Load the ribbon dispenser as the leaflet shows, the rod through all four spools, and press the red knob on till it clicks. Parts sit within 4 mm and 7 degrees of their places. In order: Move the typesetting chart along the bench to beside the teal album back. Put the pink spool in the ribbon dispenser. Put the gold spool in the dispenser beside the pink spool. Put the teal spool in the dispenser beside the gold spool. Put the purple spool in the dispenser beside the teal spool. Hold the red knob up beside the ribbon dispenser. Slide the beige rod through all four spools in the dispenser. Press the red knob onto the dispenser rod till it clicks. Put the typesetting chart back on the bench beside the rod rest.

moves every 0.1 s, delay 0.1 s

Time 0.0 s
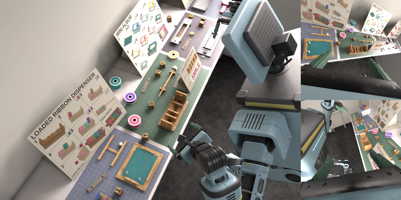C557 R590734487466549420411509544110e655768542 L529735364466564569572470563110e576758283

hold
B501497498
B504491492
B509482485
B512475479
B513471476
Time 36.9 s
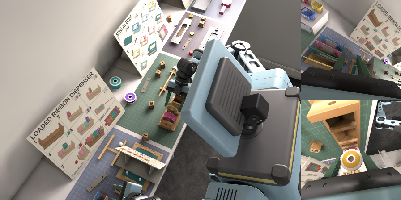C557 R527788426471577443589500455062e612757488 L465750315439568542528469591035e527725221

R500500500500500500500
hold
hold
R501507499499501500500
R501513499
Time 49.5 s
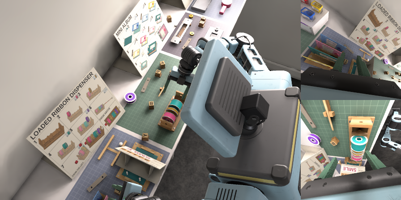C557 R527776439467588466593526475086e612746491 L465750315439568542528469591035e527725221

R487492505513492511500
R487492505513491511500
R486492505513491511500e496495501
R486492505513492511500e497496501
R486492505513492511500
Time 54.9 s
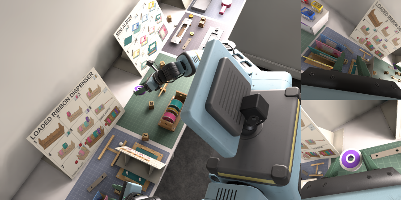C557 R486786453428570502536535586062e593753486 L465750315439568542528469591035e527725221

R520495498484509499500
R520495498484510498500
R520496497484510498500e519495505
R521496497484510497500
R521496497484510496500
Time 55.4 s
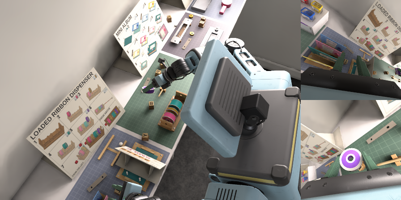C557 R497783452429570494551557564062e603753488 L465750315439567542528469591035e527725221

R520496497485510494500
R520496498485510493500
R520496498485509493500
R520497497486509492500
R519497497486509491500
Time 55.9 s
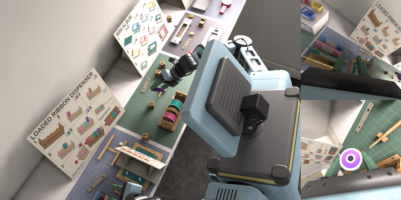C557 R508781450435575486568565535062e612750490 L465750315439568542528469591035e527725221

R519497497486509490500
R519496497487508490500
R519497497487508489500
R518497497487508488500
R517497498487507488500
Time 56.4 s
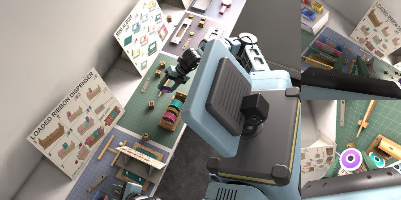C557 R518779448447581476583556506062e617747491 L465750315439568542528469591035e527725221

R517496497487507488500
R518496497487507488500
R518497497488507488500
R518497497488507488500
R517497497487508488500
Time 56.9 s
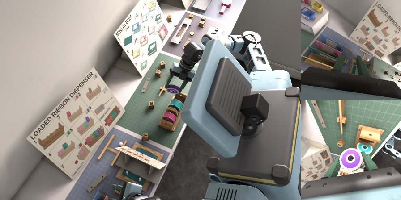C557 R528777446461584463592535482062e621744491 L465750315439568542528469591035e527725221

R516499497487508488500
R516504496487508488500
R513511497487508489500
R508526498487509491500e509501499
R504537498488509492500e508504499
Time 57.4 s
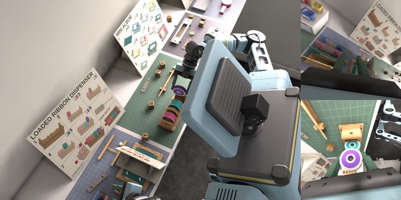C557 R536780445471580448592509462062e626743491 L465750315439568542528469591035e527725221

R502527499492506496500
R500511500497503499500
hold
hold
hold
R500507499500500499500
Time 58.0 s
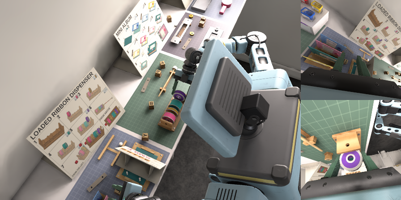C557 R536789444471576442589500454062e628745491 L465750315439568542528469591035e527725221

R500515499
R500517499
R500514500
R501510499
R500504499500500500524
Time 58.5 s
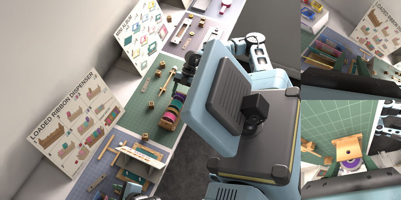C557 R537796444471577442589499454062e627747491 L465750315439568542528469591035e527725221

hold
R499501500
hold
hold
hold
